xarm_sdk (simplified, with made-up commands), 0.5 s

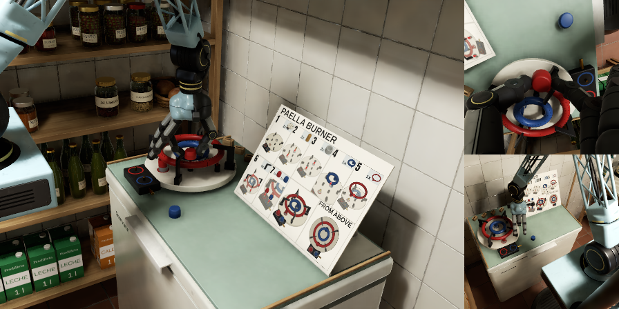R 597 130 1018, 1 0 -100, -92 39 -1, 29, tips 0 -27 176, 30 109 169, 0 25 178, -30 103 172. Base. Camera 19 -906 1623, 51 73 -46, 83 -55 5
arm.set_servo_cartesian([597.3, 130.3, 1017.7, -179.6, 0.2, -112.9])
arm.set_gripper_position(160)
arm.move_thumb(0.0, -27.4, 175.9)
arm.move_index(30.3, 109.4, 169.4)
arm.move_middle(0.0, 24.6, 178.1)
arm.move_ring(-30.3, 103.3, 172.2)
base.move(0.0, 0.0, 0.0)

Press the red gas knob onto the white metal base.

arm.set_servo_cartesian([527.8, 242.9, 1017.3, -180.0, 0.0, -118.5])
arm.set_gripper_position(76)
arm.move_thumb(0.0, -22.7, 174.8)
arm.move_index(30.3, 110.7, 168.5)
arm.move_middle(0.0, 18.0, 176.3)
arm.move_ring(-30.3, 100.3, 173.7)
base.move(0.1, 0.0, 0.0)
